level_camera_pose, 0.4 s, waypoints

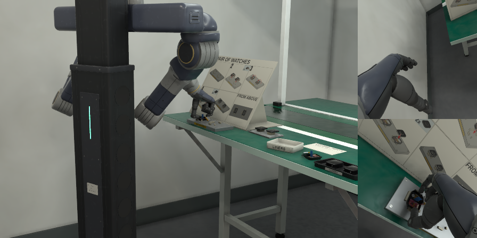R 102 392 1855, 0 100 0, 84 0 54, 24, tips 17 20 107, 17 72 108, 6 45 62, -10 43 56, -22 42 51. L -279 271 1998, 0 100 0, -58 0 -81, 96, tips 15 12 123, 21 -106 124, 4 -106 125, -13 -107 122, -28 -104 102. Base. Camera 411, 0 21 98, 100 0 0
R525598714500600500584500554024t500500500i500500500m500500500r500500500l500500500 L430568749500600500442500419096t500500500i500500500m500500500r500500500l500500500 B500500500

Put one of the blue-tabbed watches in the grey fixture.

R525598714500600500584500554028t499497500i499503500 L430568750500600500442500419096
